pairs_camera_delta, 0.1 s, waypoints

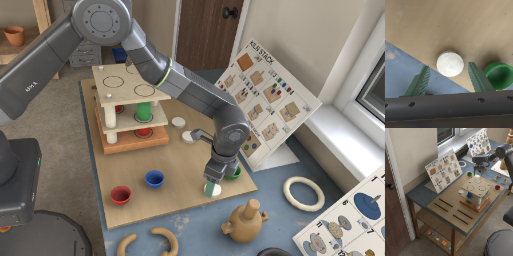R 63 162 853, -13 74 66, 47 -54 70, 65. Base. Camera 724, 13 -74 -66

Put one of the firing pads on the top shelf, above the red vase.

position x=+0 y=+3 z=+3 rotation rx=-0.1 ry=+0.3 rz=-0.1 | base forward=+0 left=+0 turn_left=+0.0
